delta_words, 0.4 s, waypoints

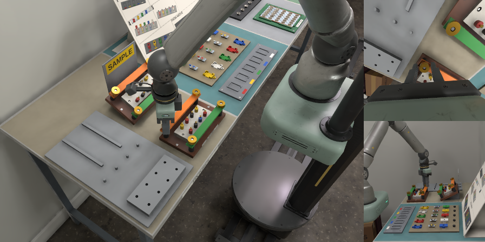R -37 687 559, 0 100 0, -7 0 100, 34. Base. Camera 755, 1 77 64, 100 -2 0

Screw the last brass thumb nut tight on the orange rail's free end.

R up 1 ccw 51 B500500500
